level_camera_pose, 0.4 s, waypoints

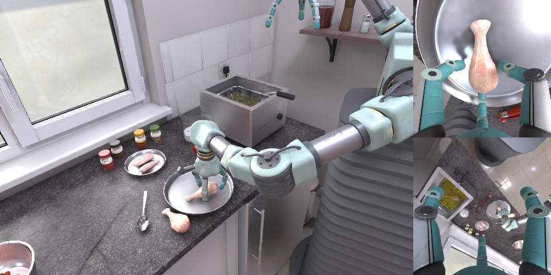R 262 179 898, 0 100 0, -49 0 -87, 142, tips 0 -82 147, 71 41 147, -71 41 147. L -34 687 706, 0 100 0, -75 0 67, 70, tips 0 42 147, 37 -21 146, -38 -22 147. Camera 1613, -3 55 83, 100 6 0
R565545475500600500451500413142t500500500i500500500m500500500 L491672426500600500425500567070t500500500i500500500m500500500

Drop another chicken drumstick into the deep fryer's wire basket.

L491672426500600500425500567055t500491500i494503500m507505500
